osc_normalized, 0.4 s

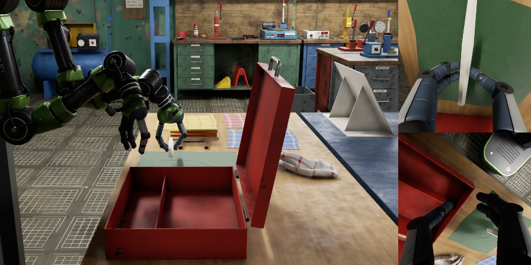R 464 -257 144, 0 -1 -100, -64 77 0, 43, tips 0 -30 145, 12 30 147, -12 30 147. L 544 7 63, 0 0 -100, 100 8 0, 12, tips 0 15 144, 12 -14 146, -12 -14 146. Base. Camera 671 -1552 545, -2 96 -27, 100 2 0

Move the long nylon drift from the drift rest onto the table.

[0.000, -0.002, 0.000, 0.000, 0.000, 0.000, 0.32, 0.000, 0.000, 0.000, 0.000, 0.000, 0.000, 0.000, 0.000, 0.000, -0.002, -0.040, -0.065, 0.011, -0.006, -0.062, 1.00, 0.000, 0.011, 0.011, 0.000, 0.000, 0.000, 0.000, 0.000, 0.000, 0.000, 0.000, 0.000]
